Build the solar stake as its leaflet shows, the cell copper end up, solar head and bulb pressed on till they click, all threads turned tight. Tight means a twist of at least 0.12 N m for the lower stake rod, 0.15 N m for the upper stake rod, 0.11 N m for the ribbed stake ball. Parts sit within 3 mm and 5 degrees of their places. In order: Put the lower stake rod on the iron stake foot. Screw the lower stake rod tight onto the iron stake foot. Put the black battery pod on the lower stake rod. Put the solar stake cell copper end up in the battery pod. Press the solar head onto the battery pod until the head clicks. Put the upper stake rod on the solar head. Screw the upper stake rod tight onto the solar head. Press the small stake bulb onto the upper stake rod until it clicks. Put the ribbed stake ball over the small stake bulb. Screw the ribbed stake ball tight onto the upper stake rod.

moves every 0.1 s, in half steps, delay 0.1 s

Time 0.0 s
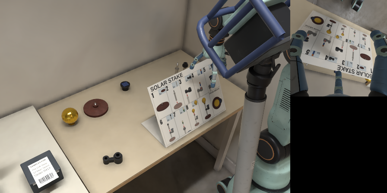C542 R572675484500600500412500452142t500418647i571541647m429541647e613597409

hold
R500494500
R500480500e501482498
R500464500e501464498
R500454500e501456498
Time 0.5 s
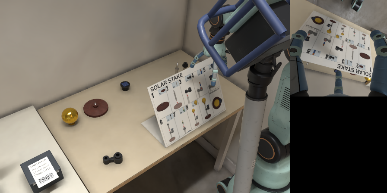C542 R572671484500600500412500452142t500418647i571541647m429541647e613594409

R500448500e501458498
R500450500e500460500
R499462502e499462502
R499468502e499462502
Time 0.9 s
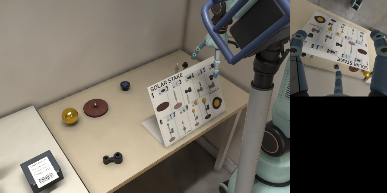C542 R572661484500600500412500452142t500418647i571541647m429541647e613587409

R500476500e499464502
hold
hold
hold
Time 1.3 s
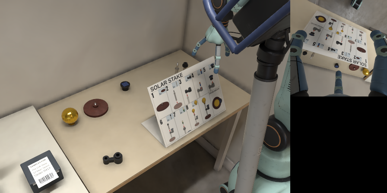C542 R572658484500600500412500452142t500418647i571541647m429541647e613580409

hold
hold
B502501502
B509505508
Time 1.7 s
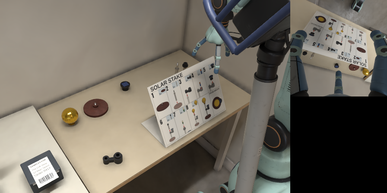C542 R572657484500600500412500452142t500418647i571541647m429541647e613580409

B519512517
B530520528
B539526536
B546531543
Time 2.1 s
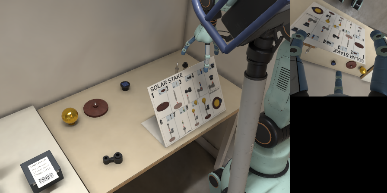C542 R554657487500600500416500445142t500418647i571541647m429541647e600580415

B551534547
B552534549
B551534548
B547532545
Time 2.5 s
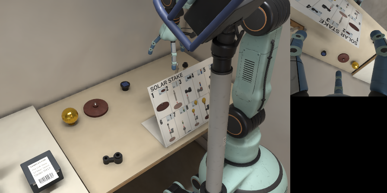C542 R518658489500600500425500434142t500418647i571541647m429541647e575580425

B541528539
B533521531
B523515522
B512508512
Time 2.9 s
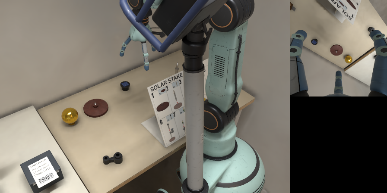C542 R496658488501600500431501427142t500418647i571541647m429541647e560580429

hold
hold
hold
hold
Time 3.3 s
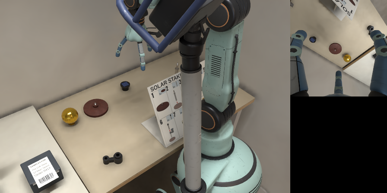C542 R494657487500600500432500426142t500418647i571541647m429541647e556580429

hold
hold
hold
R515512519500504500500t500505500i495497500m505497500
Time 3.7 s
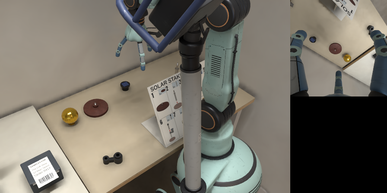C542 R493657487500600500432500426142t500418647i571541647m429541647e556580429

R529524541500510500500t500512500i490494500m510494500
R545534561500518500500i490494500m510494500
R554540572500522500500t500509499i491495499m509495499
R560546580500526500500t500506500i491495500m509495500
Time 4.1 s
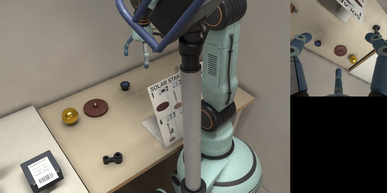C542 R501663497500600499426500433124t500430647i561535647m439535647e554581431

R563550585502532499500t500506500i490495500m510495500
R564552589502536499500t500506500i490494500m510494500
R563550588502536499500t500507500i490494500m510494500
R565550587503536498500t500508500i490494500m510494500
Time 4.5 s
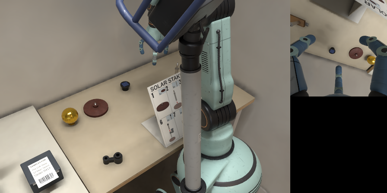C542 R516675518499600499410499456098t500438647i548528647m452528647e547583443

R565550587503538498500t500508500i490494500m510494500
R564550589503538500500t500508500i490494500m510494500
R564550589503538500500t500508500i490494500m510494500
R565550587502538499500t500509500i489494500m511494500
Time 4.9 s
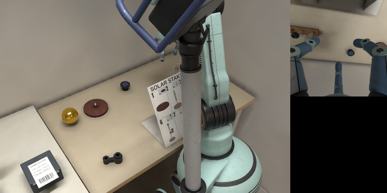C542 R530686537499600499402499482074t500448647i536521647m464521647e546589459

R565552587502536499500t500511500i489494500m511494500
R564552589502534499500t500512500i495497500m505497500
R563552588502532499500t500512500i495497500m505497500
R554556577503528498500t500512500
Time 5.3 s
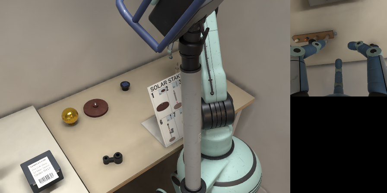C542 R544697555499600499400499508051t500462647i527516647m473516647e549599477

R545562561503522498500t500504499i492496498m508496498
R527560538502514499500t500514495i480489491m520489491
R509552515503508500500t500505499i495497498m505497498
R501530504503504500500t500513497i490494495m511494495
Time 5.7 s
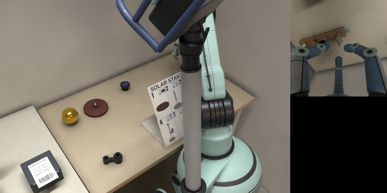C542 R550709564500600499402500519025t500473644i515509643m485509643e551606487

R500510500t500496503i512506505m488507505
Ri511506504m489506504
hold
R498504501
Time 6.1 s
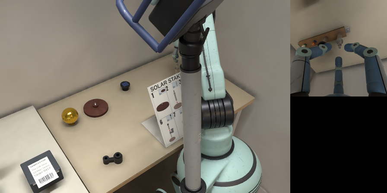C542 R550711564500600500402500520039t500472647i523513646m477514646e551607488

R495520504
R494538505499500498500
R495550504
R497556500
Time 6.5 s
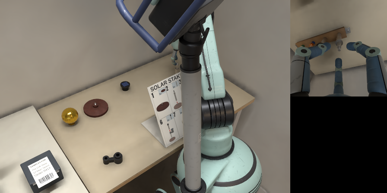C542 R549718565500600499402501521042t500471647i525514646m475514647e550611491

R499558498
R500556500t500506500i496498500m504498500
R500546500
R500534500t500511500i491495500m509495500
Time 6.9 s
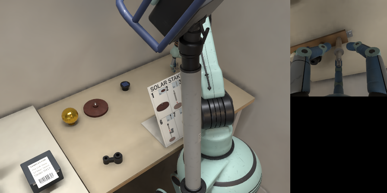C542 R549730565500600499402501520035t500476647i523513647m477513647e550616496

R500518500t500513500i490494500m510494500
Rt500506500i490494500m510494500
Rt500506500i495497500m505497500
Ri495497500
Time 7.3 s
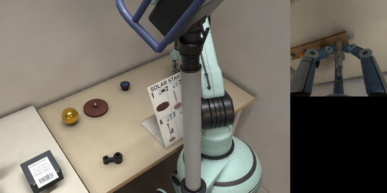C542 R549732565500600500402500520015t500485647i514508647m486508647e549617496

Rt500506497i495498497m505498497
Rt500508495i491495494m510494494
Rt500511494i488493492m514492492
Rt500510495
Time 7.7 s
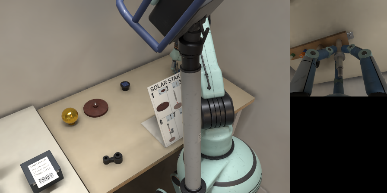C542 R549732565500600500402500520013t500487646i513507646m487508646e549617496

R500494500m512493493
R500470500t500509496
R499444498501498502500
R488422491501490502500
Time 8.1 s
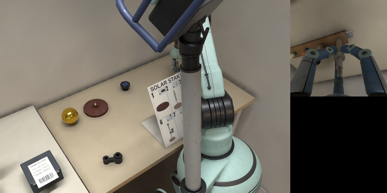C542 R549726565500600500402500520012t500487646i513507646m487508646e550614494

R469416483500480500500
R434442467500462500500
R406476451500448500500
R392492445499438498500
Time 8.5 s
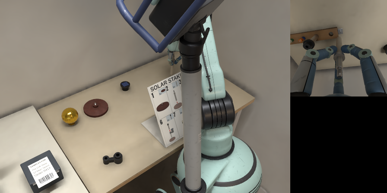C542 R539714560500600501400500499012t500487646i513507646m487508646e547607487

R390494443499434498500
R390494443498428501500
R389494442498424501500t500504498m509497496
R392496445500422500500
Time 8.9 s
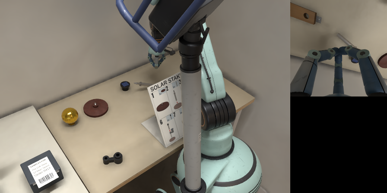C542 R512713546500600501417501444000t500494643i508504643m493504643e536602477

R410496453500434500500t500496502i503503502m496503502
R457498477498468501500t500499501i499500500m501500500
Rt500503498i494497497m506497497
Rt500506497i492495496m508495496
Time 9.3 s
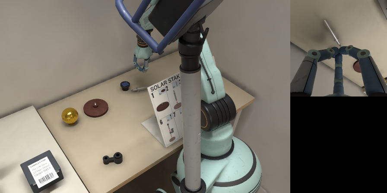C542 R500712540500600500438500422000t500492644i508504644m493504644e532602474

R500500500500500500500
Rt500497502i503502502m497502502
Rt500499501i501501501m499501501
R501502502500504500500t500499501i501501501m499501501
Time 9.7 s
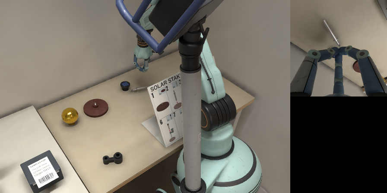C542 R500712540500600500438501421002t500491645i508505644m492505644e531602474

R501516507500520500500t500494501i505503501m495503501
R499530511498538501500t500482502i515508502m485508502
R498532514498554501500t500476501i520512502m479512502
R498528514500564500500t500481500i517510501
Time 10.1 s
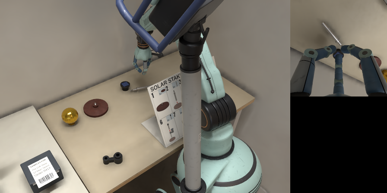C542 R500717542500600499420500440030t500476647i519511646m481511646e530605478

R499524511500566500500
R499524508500568500500t500496500
R500524510500568500500i502501500
R500524510500568500500
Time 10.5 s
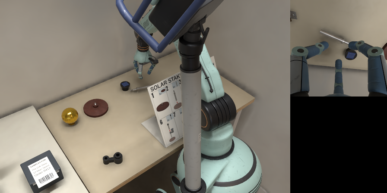C542 R500722544500600499402500481052t500466647i529517646m471517647e529608480

R497522510501568502500
R497520510500568500500
R499522508500568500500
R501522507500566500500
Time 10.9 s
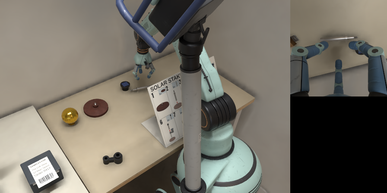C542 R500727546500600499405500532052t500466647i530517647m470517647e528611483

R501524507500566500500
R499524508500568500500
R499526508500568500500
R499530508500566500500
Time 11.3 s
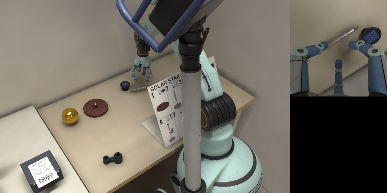C542 R499732547500600499432500573052t500466647i530517647m470517647e527614486

R499532506500556500500
R500532503502542499500
R500518503503524500500
hold
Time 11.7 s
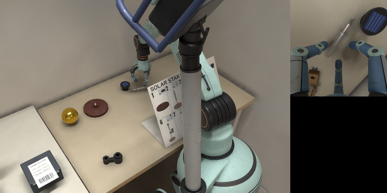C542 R499739549500600500464500593053t500466647i530517647m470517647e526619489

R500500500500500500500
hold
hold
R498514501
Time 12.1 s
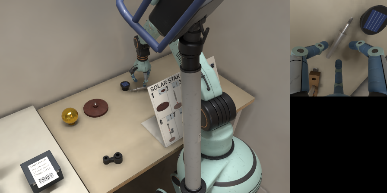C542 R499739549500600500465500594053t500466647i530517647m470517647e526619489

R498530501500498500500
R497536500
R499532498
R499520498
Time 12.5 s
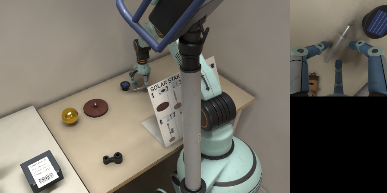C542 R499746549500600500465500594053t500466647i530517647m470517647e524623492

hold
hold
hold
R500502500
R500508500
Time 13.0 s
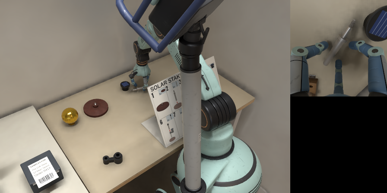C542 R499747549500600500465500593053t500466647i530517647m470517647e524623492

R500510500
R500508500
R500506500
R500506500
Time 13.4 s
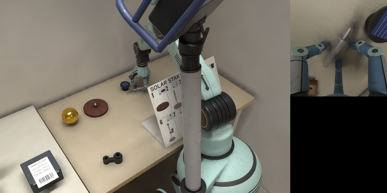C542 R499748549500600500465500593053t500466647i530517647m470517647e524624492

R500506500
R500506500
R500506500
R500506500
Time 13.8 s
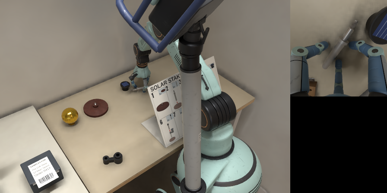C542 R499750549500600500465500593053t500466647i530517647m470517647e524625493

R500506500
R500506500
R500506500
R500500500
Rm499501500
